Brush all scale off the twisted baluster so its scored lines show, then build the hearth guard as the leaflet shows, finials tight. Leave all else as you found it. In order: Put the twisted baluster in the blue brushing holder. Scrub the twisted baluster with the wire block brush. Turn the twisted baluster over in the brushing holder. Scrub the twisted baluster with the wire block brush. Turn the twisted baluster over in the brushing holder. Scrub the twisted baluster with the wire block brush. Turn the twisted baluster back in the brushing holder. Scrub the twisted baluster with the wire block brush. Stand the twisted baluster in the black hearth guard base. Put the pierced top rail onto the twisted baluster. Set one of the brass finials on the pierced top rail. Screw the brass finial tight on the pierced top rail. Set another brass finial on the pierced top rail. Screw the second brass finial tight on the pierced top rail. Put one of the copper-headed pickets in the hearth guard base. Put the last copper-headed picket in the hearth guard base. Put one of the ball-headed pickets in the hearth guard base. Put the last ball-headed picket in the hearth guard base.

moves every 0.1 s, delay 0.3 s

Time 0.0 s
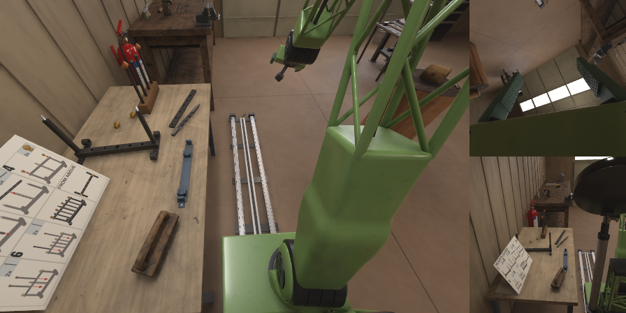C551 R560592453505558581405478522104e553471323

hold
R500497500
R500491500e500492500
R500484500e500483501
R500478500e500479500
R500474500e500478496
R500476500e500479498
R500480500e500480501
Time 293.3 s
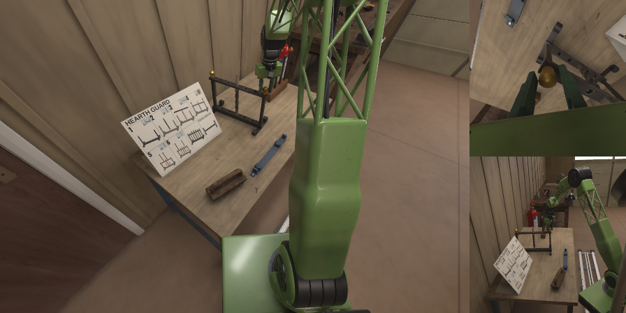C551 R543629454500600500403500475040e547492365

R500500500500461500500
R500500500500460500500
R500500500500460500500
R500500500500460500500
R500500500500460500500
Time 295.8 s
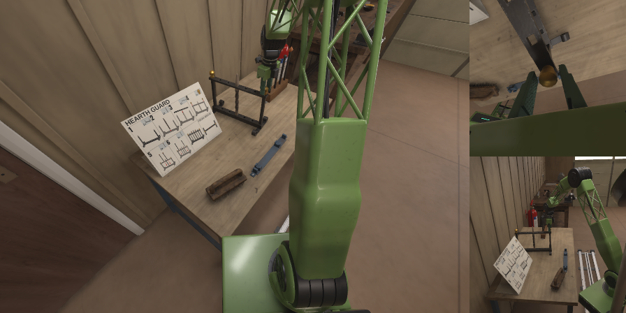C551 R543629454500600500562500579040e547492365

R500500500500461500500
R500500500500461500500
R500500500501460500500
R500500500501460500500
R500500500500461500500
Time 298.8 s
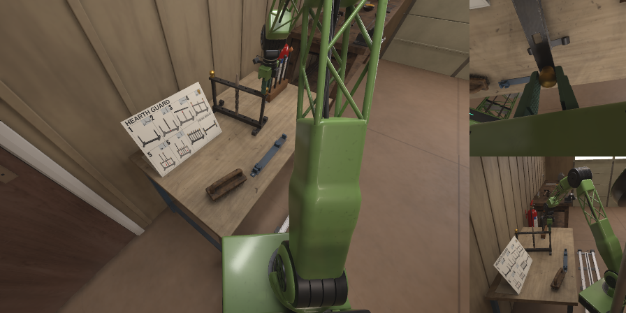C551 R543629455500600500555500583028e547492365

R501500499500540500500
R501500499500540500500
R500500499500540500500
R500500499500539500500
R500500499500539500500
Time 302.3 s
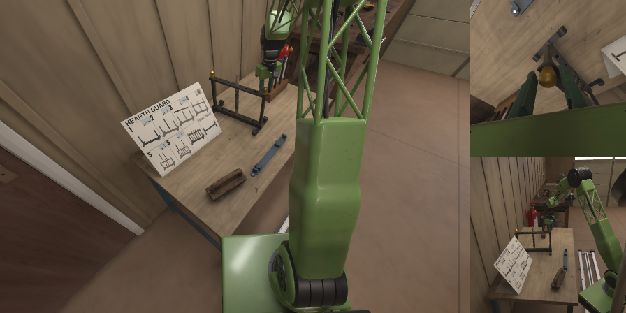C551 R543629454500600500416500446040e547492365

R500500500500460500500
R500500500500460500500
R500500500500461500500
R500500500500461500500
R500500500500460500500
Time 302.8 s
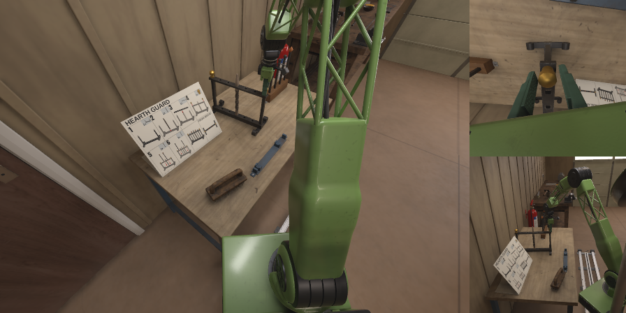C551 R543629454500600500477500403040e547492365

R500500500500460500500
R500500500500461500500
R500500500500461500500
R500500500499460500500
R500500500499460500500
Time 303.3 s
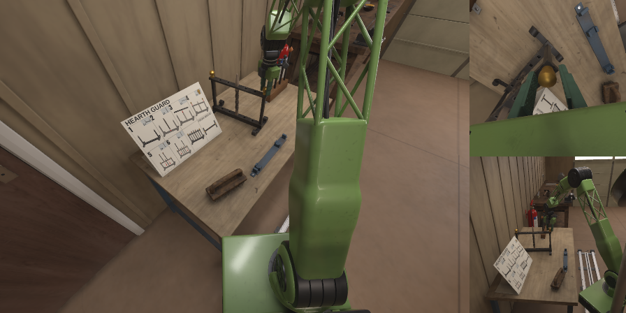C551 R543629454500600501544500410040e547492365

R500500500500460500500
R500500500500461500500
R500500500500461500500
R500500500500460500500
R500499500500460500500
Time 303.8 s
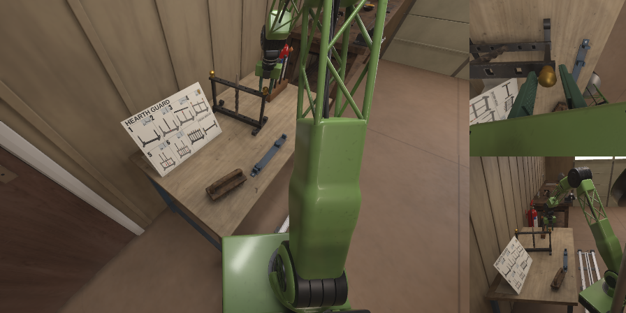C551 R543629454500600500597500474040e547492365

R500500500500461500500
R500501500500461500500
R500500500500460500500
R500500500500460500500
R500500500500460500500
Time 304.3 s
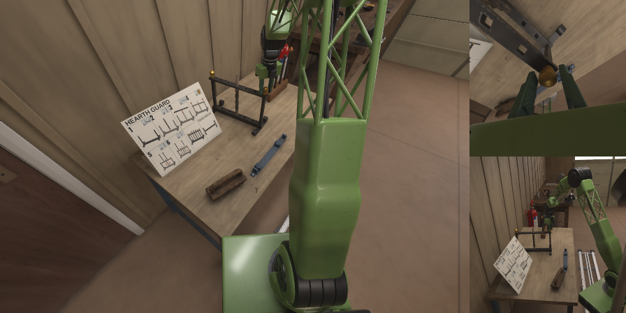C551 R543629454500600500588500548040e547492365

R500500500500461500500
R500500500500461500500
R500500500500460500500
R500500500500460500500
R500500500500461500500
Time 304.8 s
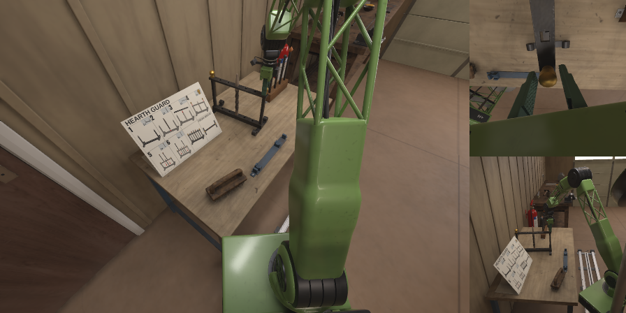C551 R543629454500600500536500593040e547492365

R500500500500461500500
R500500500500460500500
R500500500500460500500
R500500500500461500500
R500500500500461500500
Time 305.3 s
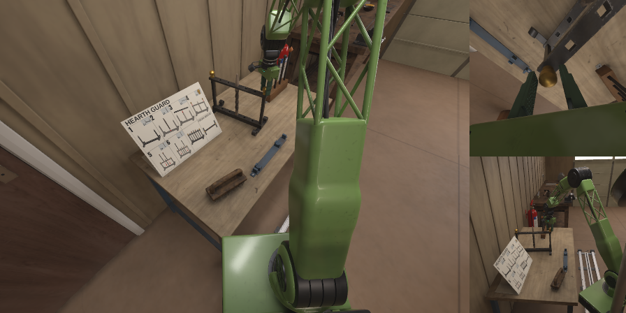C551 R543629454500600500454500589040e547492365

R500500500500460500500
R500500500500465500460
R500500500500481500500
hold
hold
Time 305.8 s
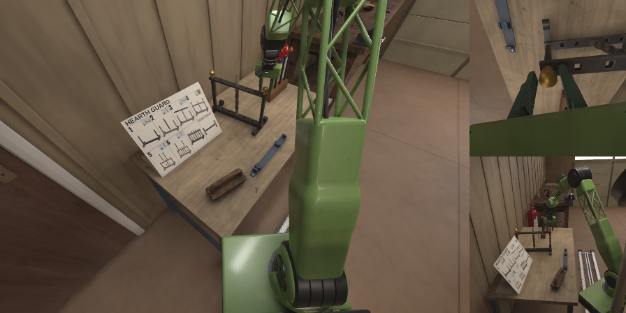C551 R543629454500600500406500533039e547492365

R500500500500500500500
hold
R500500500500505500500
R500500500500521500500
R500500500500534500500
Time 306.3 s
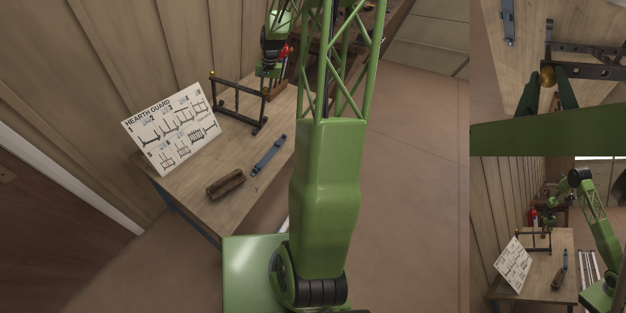C551 R543629454500600500403500523028e547493365

R500500500500539500500
R500500500500540500500
R500500500500540500500
R500500500500540500500
R500500500500539500500
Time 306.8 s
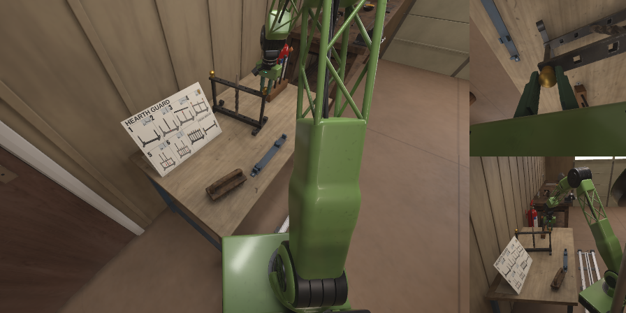C551 R543629454500600500427500569028e547493365

R501500500500539500500
R501500500500540500500
R500500500500540500500
R500500499500540500500
R500500499500540500500
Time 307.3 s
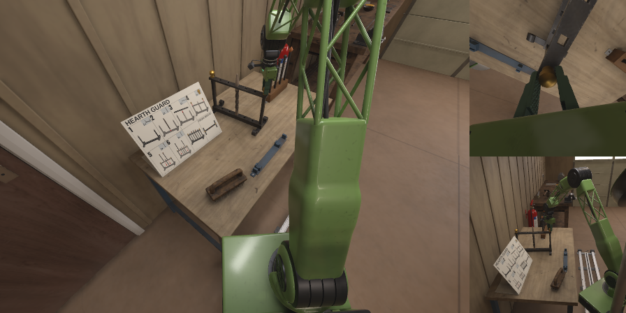C551 R543629454500600500495500600028e547493365

R501500499500539500500
R501500499500539500500
R501500499500540500500
R500500499500540500500
R500500499500540500500
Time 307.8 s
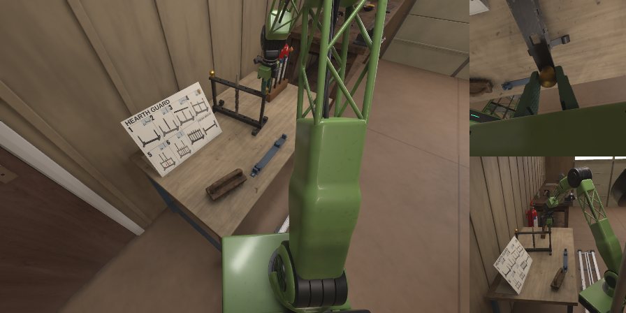C551 R543629454500600500560500580028e547493365

R501500499500540500500
R501500499500539500500
R500500499500539500500
R500500499500540500500
R500500499500540500500
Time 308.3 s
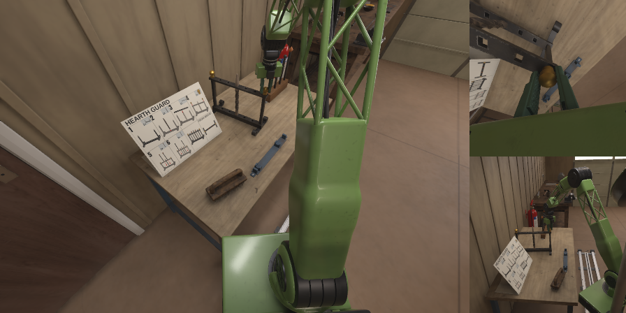C551 R543629455500600500600500507028e547492365

R500500499500540500500
R500500499500540500500
R500500499500539500500
R500500499500539500500
R500500499500540500500
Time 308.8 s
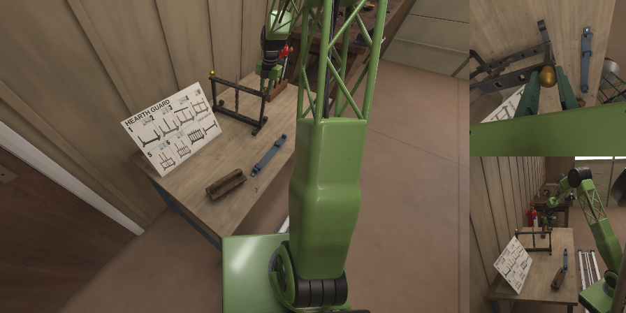C551 R543629455500600500577500436028e547492365

R500500499500540500500
R500500499500540500500
R500500499500540500500
R500500499500539500500
R500500499500539500500
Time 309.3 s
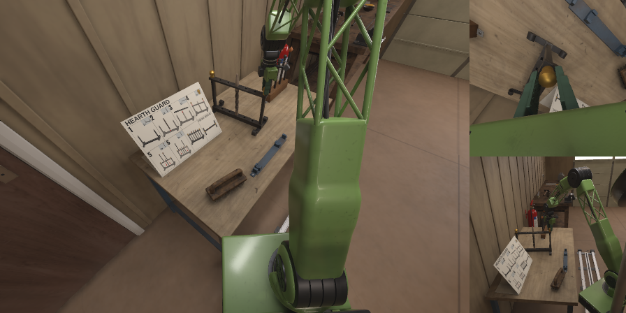C551 R543629455500600500510500401028e547492365

R500500499500540500500
R500500499500540500500
R500500500500539500500
R500500500500539500500
R500500500500540500500
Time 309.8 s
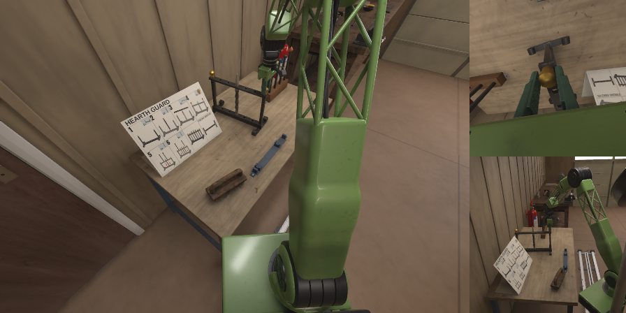C551 R543629454500600500438500421028e547492365

R500500500500532500500
R500500500500516500500
hold
hold
R500500500500500500512
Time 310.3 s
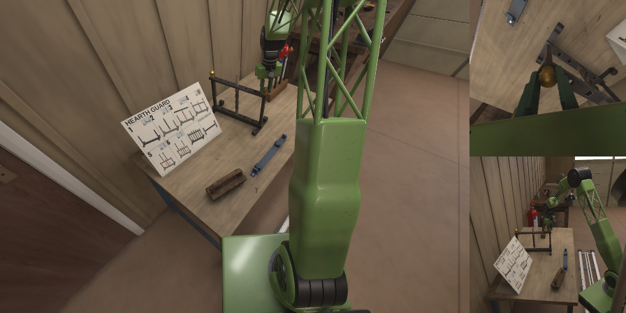C551 R543629454500600500403500474028e547493365

hold
hold
hold
R500500500500498500500
R500500500500484500500
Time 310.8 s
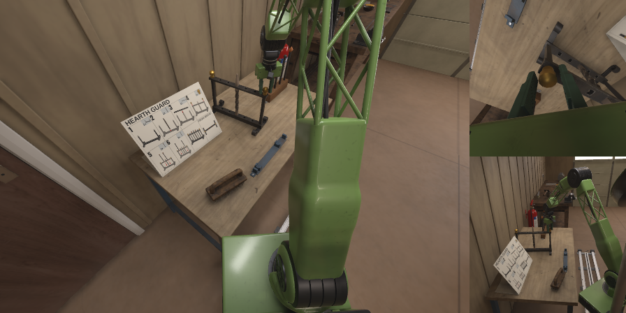C551 R543629454501600500403500478040e547493365

R500500500500469500500
R500500500500462500500
R500500500500460500500
R500500500500460500500
R500500500500460500500
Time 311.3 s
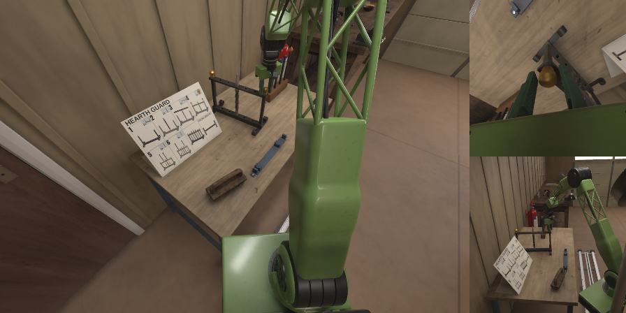C551 R543629454501600500415500448040e547493365

R500500500500460500500
R500500500500461500500
R500500500500461500500
R500500500500460500500
R500500500499460500500
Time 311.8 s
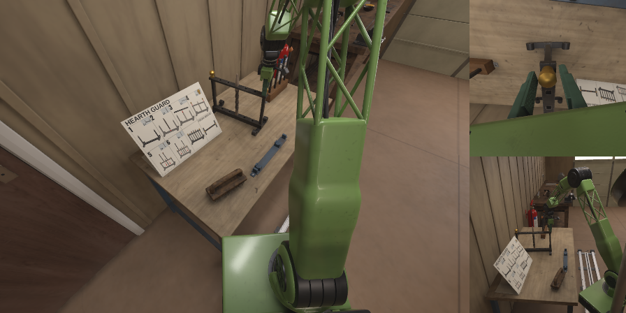C551 R543629454500600500476501403040e547492365

R500500500499461500500
R500500500500461500500
R500500500500460500500
R500500500500460500500
R500500500500460500500
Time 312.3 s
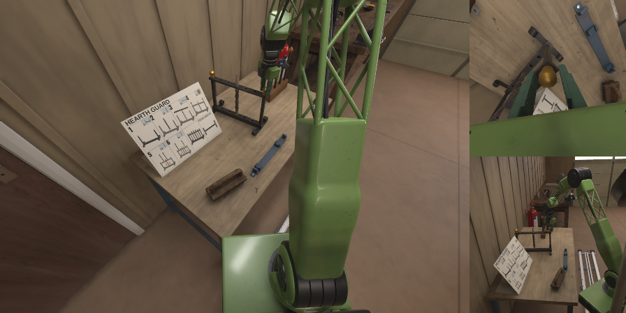C551 R543629454500600500543500410040e547493365

R500499499500461500500
R500500500500461500500
R500501500500460500500
R500500500500460500500
R500500500500460500500
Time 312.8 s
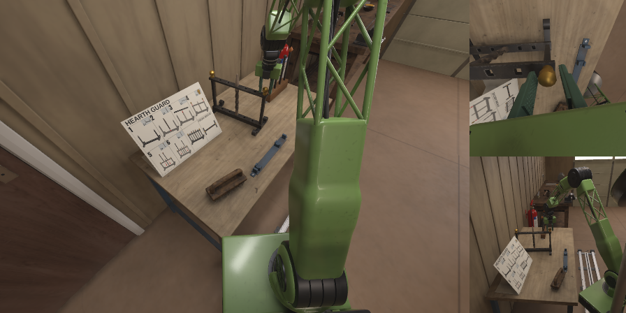C551 R543629454500600500594500465040e547492365

R500500500500461500500
R500500500500461500500
R500500500500460500500
R500500500500460500500
R500500500500460500500
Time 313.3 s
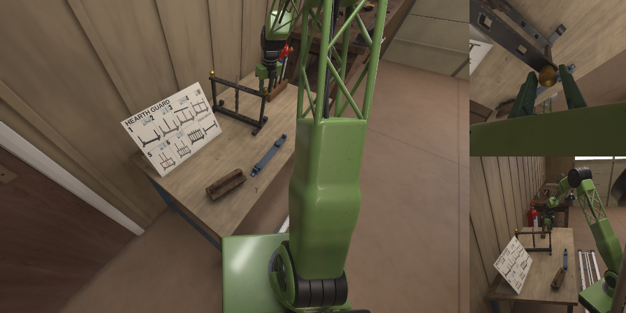C551 R543629454500600500588500547040e547492365

R500500500500461500500
R500500500500461500500
R500500500500460500500
R500500500500460500500
R500500500500460499500
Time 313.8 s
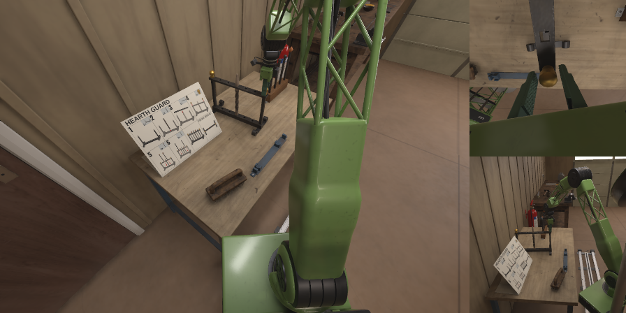C551 R543629454500600500531500595040e547492365

R500500500500461499500
R500500500500461500500
R500500500500460500500
R500500500500460500500
R500500500500460500500
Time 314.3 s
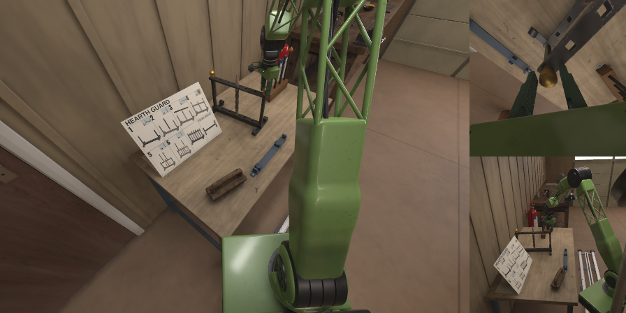C551 R543629454500600500456500590040e547493365

R500500500500461500500
R500500500500465500460
R500500500500479500500
hold
hold
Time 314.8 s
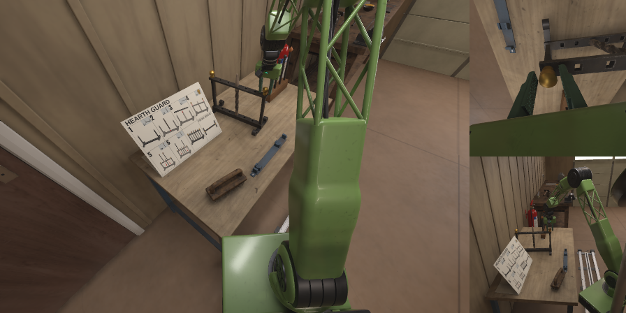C551 R543629454500600500406500534040e547493365

hold
R500500500500500500500
R500500500500504500500
R500500500500519500500
R500500500500533500500
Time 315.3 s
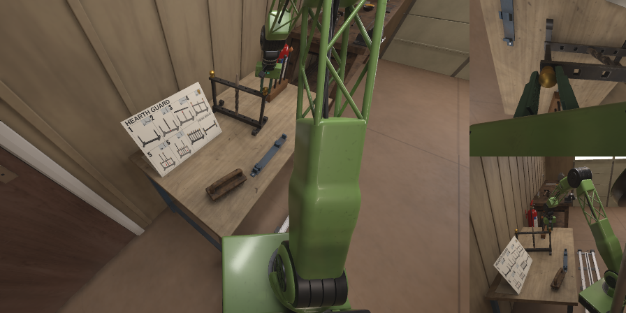C551 R543629454500600500403500523028e547493365

R500500500500539500500
R500500500500540500500
R501500500500539500500
R501500500500539500500
R501500500500540500500
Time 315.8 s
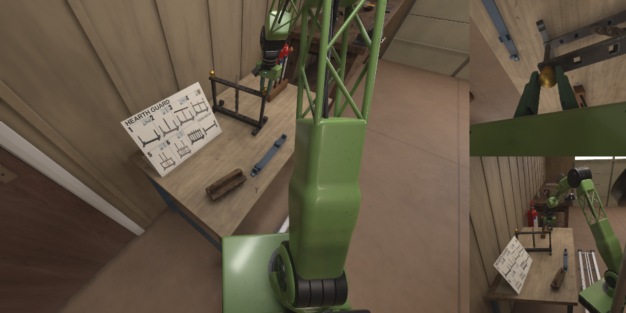C551 R543629454500600500426500567028e547493365

R500500500500540500500
R501500500500540500500
R501500500500540500500
R501500499500540500500
R501500499500539500500
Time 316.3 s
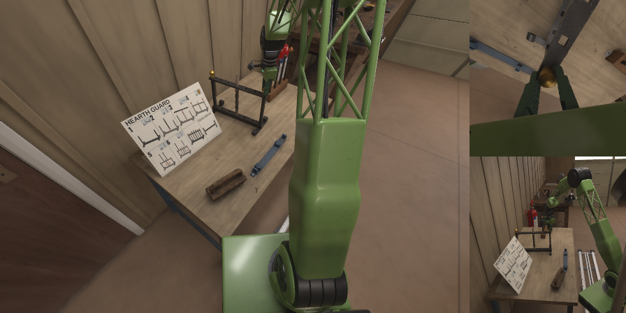C551 R543629454500600500486500599028e547493365

R501500499500539500500
R501500499500540500500
R501500499500540500500
R501500499500540500500
R501500499500540500500
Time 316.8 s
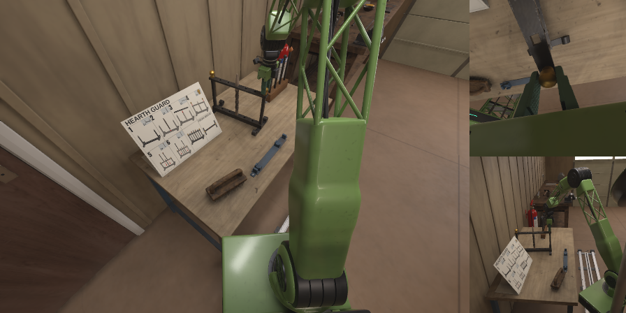C551 R543629455500600500564500576028e547493365

R501500499500540500500
R501500499500539500500
R500500499500539500500
R500500499500540500500
R500500499500540500500
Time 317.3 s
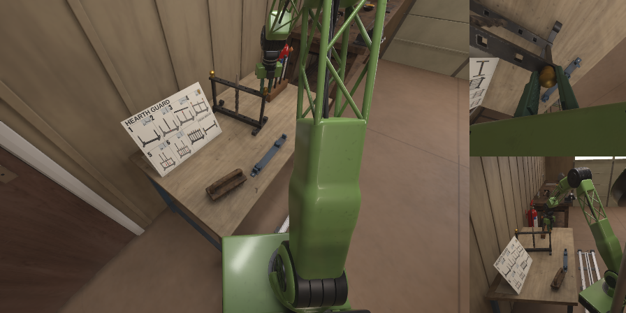C551 R543629455500600500599500517028e547493365

R500500499500540500500
R500500499500540500500
R500500499500539500500
R500500499500539500500
R500500499500540500500
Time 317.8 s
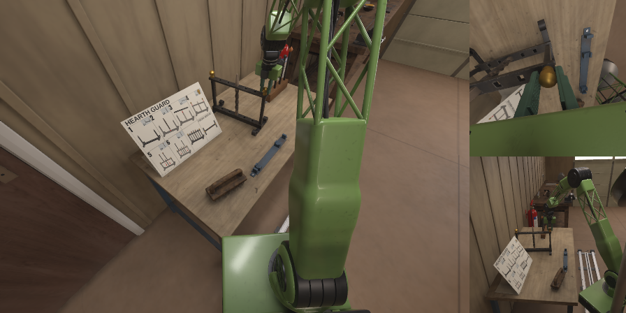C551 R543629455500600500578500437028e547493365

R500500499500540500500
R500500499500540500500
R500500499500540500500
R500500499500539500500
R500500499500539500500
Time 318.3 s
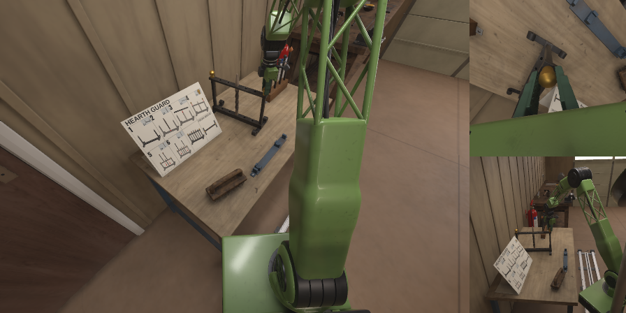C551 R543629455500600500520500402028e547493365

R500500500500540500500
R500500500500540500500
R500500500500540500500
R500500500500540500500
R500500500500540500500
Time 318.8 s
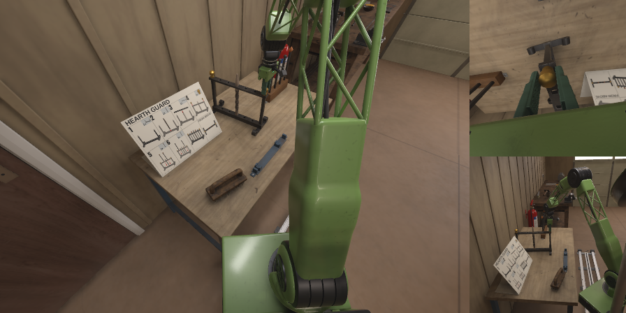C551 R543629454500600500446500416028e547493365

R500500500500533500500
R500500500500517500500
hold
hold
R500500500500500500512
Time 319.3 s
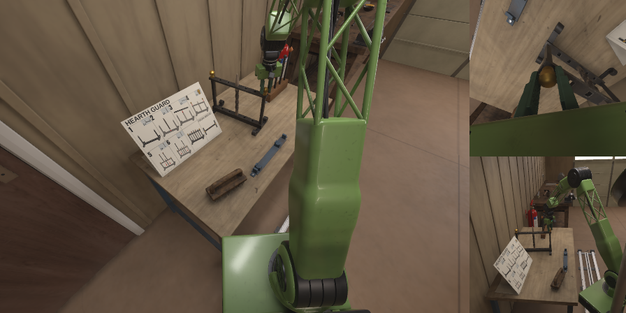C551 R543630454500600500403500476028e547493365

hold
hold
hold
R500500500500499500500
R500500500500486500500
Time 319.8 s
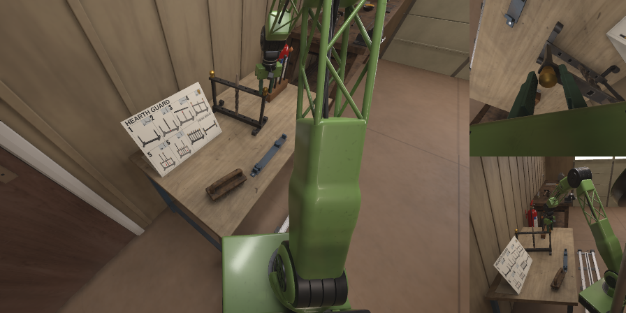C551 R543630454500600500403500477040e547493365

R500500500500470500500
R500500500500462500500
R500500500500460500500
R500500500500461500500
R500500500500461500500
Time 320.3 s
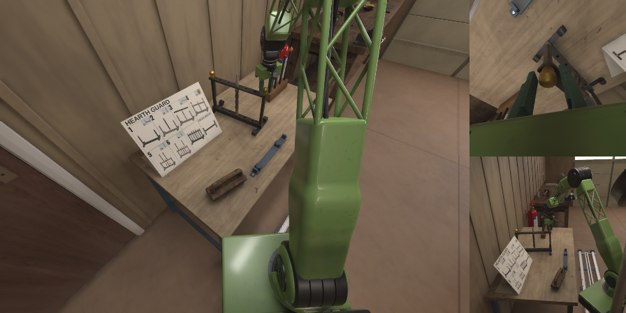C551 R543630454500600500414500449040e547493365

R500500500500460500500
R500500500500460500500
R500500500500461500500
R500500500500461500500
R500500500500460500500
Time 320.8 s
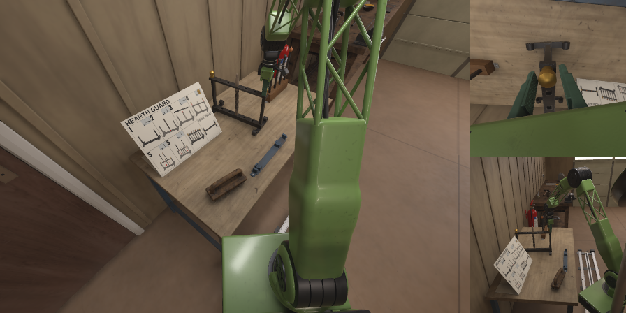C551 R543630454500600500474500403040e547493365

R500500500500460500500
R500500500500461500500
R500500500500461500500
R500500500500460500500
R500500500500460500500
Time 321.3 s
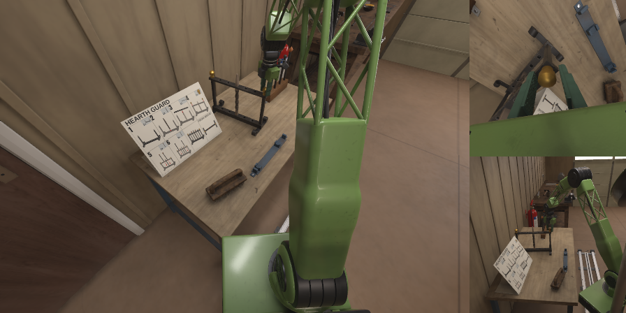C551 R543630454500600500549501413040e547492365

R500500500500460500500
R500500500500461500500
R500500500500461499500
R500500500500460499500
R500500500500460500500
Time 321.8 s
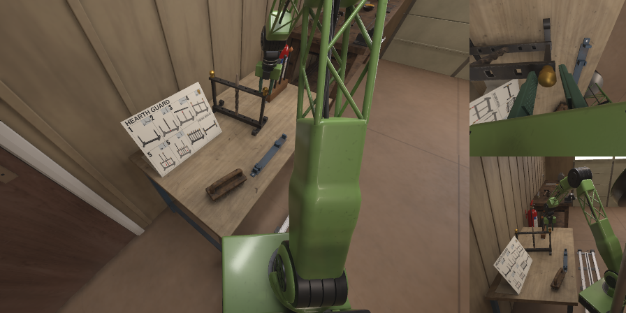C551 R543629454499600500593501464040e547493365

R500500500500461500500
R500500500500461500500
R500500500500460500500
R500500500500460500500
R500500500500460500500
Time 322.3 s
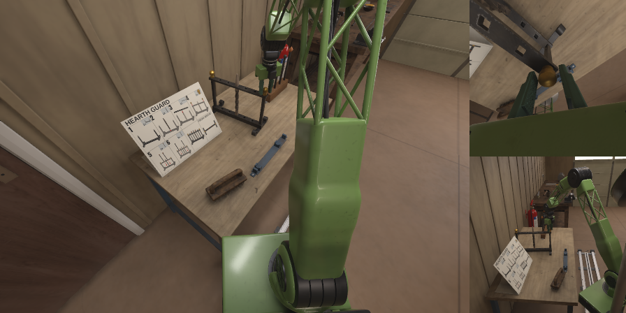C551 R543629454500600500589500546040e547493365

R500500500500461500500
R500500500500461500500
R500500500500460500500
R500500500500460500500
R500500500500461500500
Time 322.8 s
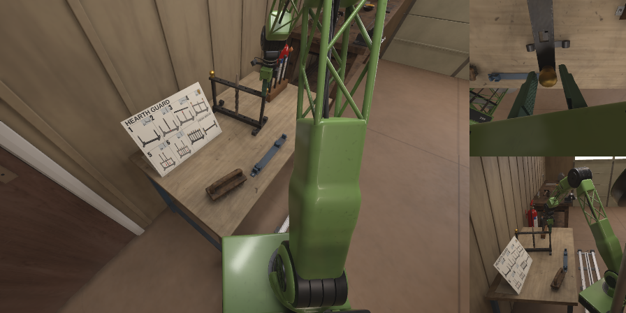C551 R543629454500600500532500595040e547493365

R500500500500461500500
R500500500500460500500
R500500500500460500500
R500500500500461500500
R500500500500461500500
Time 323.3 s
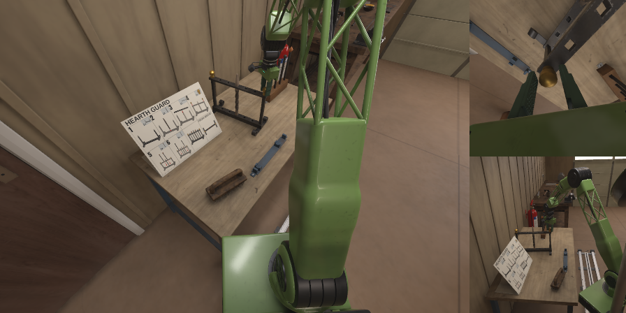C551 R543629454500600500457500590040e547493365

R500500500500460500500
R500500500501463500460
R500500500501478500500
R500500500500493500500
hold
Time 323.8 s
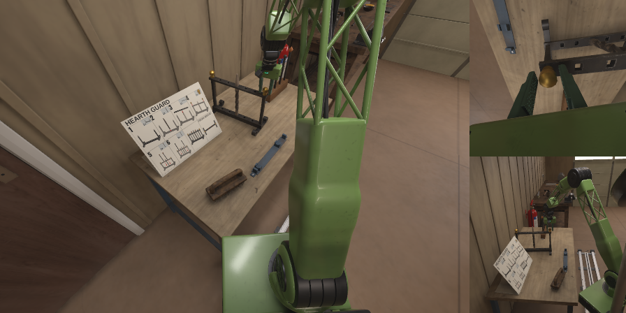C551 R543630454500600500406500535040e547493366

hold
hold
R500500500500503500500
R500500500500517500500
R500500500500532500500
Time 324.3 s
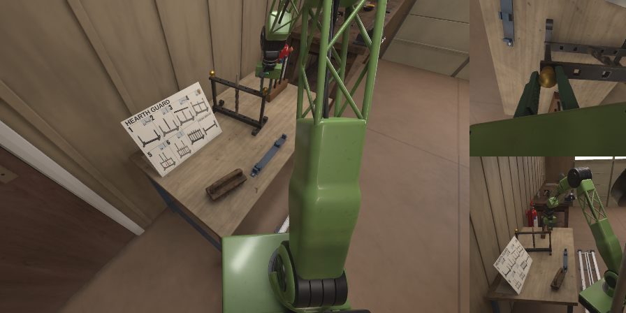C551 R543630454500600500403500523028e547493365

R501500500500539500500
R501500500500540500500
R501500500500540500500
R501500500500540500500
R501500500500539500500
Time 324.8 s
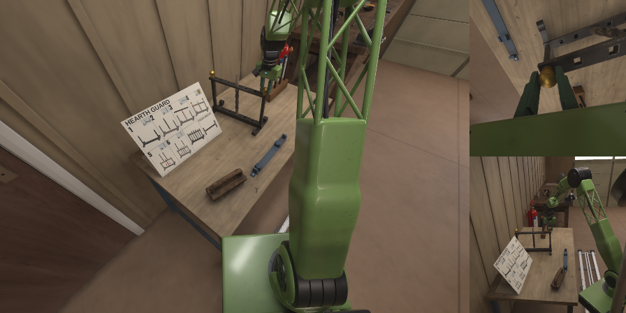C551 R543630454500600500425500566028e547493365

R501500500500539500500
R501500500500540500500
R501500499500540500500
R501500499500540500500
R501500499500540500500
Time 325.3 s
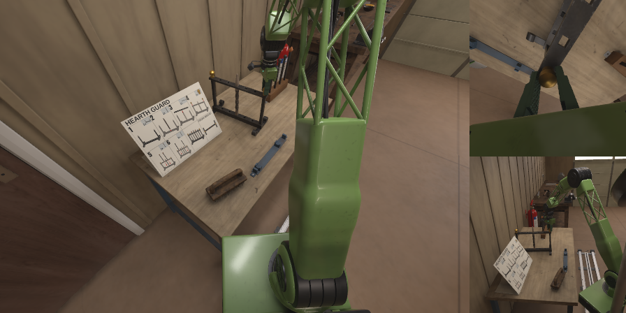C551 R543630454500600500492500600028e547493365

R501500499500540500500
R501500499500540500500
R501500499500539500500
R501500499500539500500
R501500499500540500500
